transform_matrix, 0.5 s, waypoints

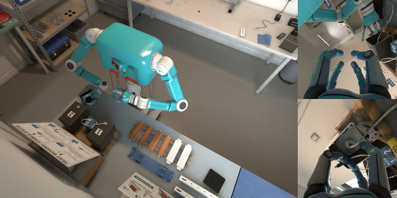R 400 -166 115, 100 -2 5, 3 100 -2, 1, tips 0 -7 111, 46 0 127, 0 8 111, -81 0 119. L 289 51 286, 15 -99 -7, -18 4 -98, 29, tips 0 21 123, 22 0 123, 0 -21 123, -22 0 123. Base. Camera 773 596 1337, -46 -26 -85, -51 86 2
right matrix: 0.045 0.026 0.999 0.400 -0.017 1.000 -0.025 -0.166 -0.999 -0.016 0.045 0.115; gripper: 0.001; thumb: 0.000 -0.007 0.111; index: 0.046 0.000 0.127; middle: 0.000 0.008 0.111; ring: -0.081 0.000 0.119
left matrix: -0.971 -0.183 0.151 0.289 -0.161 0.037 -0.986 0.051 0.175 -0.982 -0.066 0.286; gripper: 0.029; thumb: 0.000 0.021 0.123; index: 0.022 0.000 0.123; middle: 0.000 -0.021 0.123; ring: -0.022 0.000 0.123
base: 0.000 0.000 0.000

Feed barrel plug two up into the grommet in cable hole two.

right matrix: 0.008 0.024 1.000 0.447 -0.114 0.993 -0.023 -0.160 -0.993 -0.113 0.011 0.119; gripper: 0.000; thumb: 0.000 -0.004 0.108; index: 0.047 0.000 0.124; middle: 0.000 0.003 0.107
left gripper: 0.030; middle: 0.000 -0.022 0.123; ring: -0.023 0.000 0.123
